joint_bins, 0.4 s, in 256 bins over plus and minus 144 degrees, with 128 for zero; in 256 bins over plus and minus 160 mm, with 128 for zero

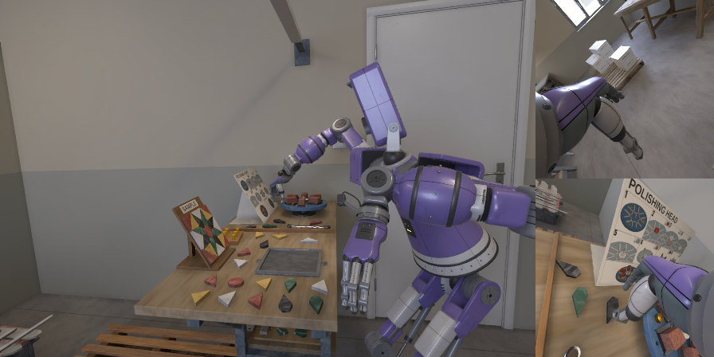R joints 30 124 -33 105 74 -41 84, 405 -587 129, -1 -1 -100, 55 -84 1, 29, tips 15 13 125, 15 71 126, 6 44 74, -10 40 65. L joints 132 91 -94 129 59 -95 84, 415 423 158, 0 0 -100, -64 -77 0, 96, tips 15 12 123, 21 -106 124, 4 -106 125, -13 -107 122. Torso joints 396. Base. Camera 662 984 480, -13 -98 -15, -99 14 -5

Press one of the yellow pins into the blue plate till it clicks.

108 126 150 125 126 127 126 51 128 130 128 128 125 128 128 128 128 128 128 128 128 128 128 128 128 128 128 255 128 128 128 128 128 128 128 128 128 128 128 128 128 128 128 128
